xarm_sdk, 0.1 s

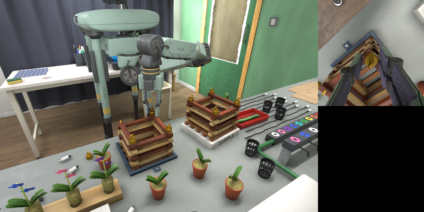R 539 -35 137, 0 0 -100, 65 76 0, 29. Base. Camera 1097 -298 471, -79 41 -46, 47 88 -1
arm.set_servo_cartesian([539.2, -35.3, 136.8, -179.8, 0.0, 139.7])
arm.set_gripper_position(207)
base.move(0.0, 0.0, 0.0)

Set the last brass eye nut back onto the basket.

arm.set_servo_cartesian([539.1, -35.4, 136.8, -179.8, -0.1, 139.6])
arm.set_gripper_position(255)
base.move(0.0, -0.1, 0.0)
